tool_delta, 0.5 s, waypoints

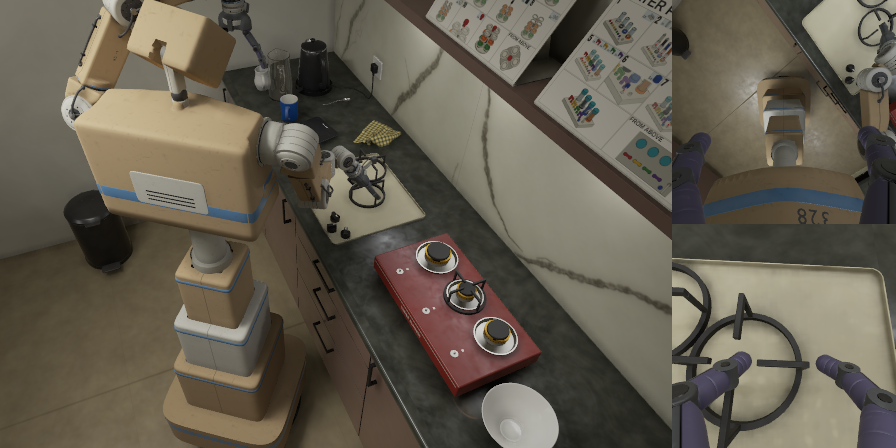R 176 1262 1407, 52 82 24, 41 0 -91, 57, tips 0 -37 145, 0 36 146. L -258 735 1370, 0 100 0, 97 0 -23, 126, tips 0 75 146, 0 -74 147. Base. Camera 1333, 2 72 70, 100 -3 0

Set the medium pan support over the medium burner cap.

R496499504500500500495t500505500i500495500 L500500500500500500500 B500500500
